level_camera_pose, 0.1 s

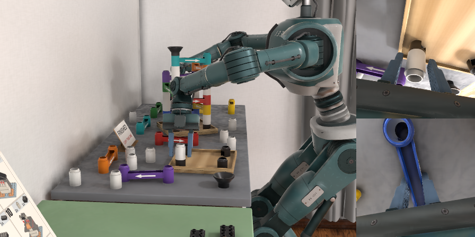R -4 467 2170, 0 100 0, -47 0 -88, 23. L 3 431 1439, -4 94 -34, 99 0 -13, 45. Base. Camera 486, 0 22 98, 100 1 0
R499617793500600500453500412023 L501608610496594466599500487045 B500500500

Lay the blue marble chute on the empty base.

R499614793500600500453500412000 L501606610496594466599500487045
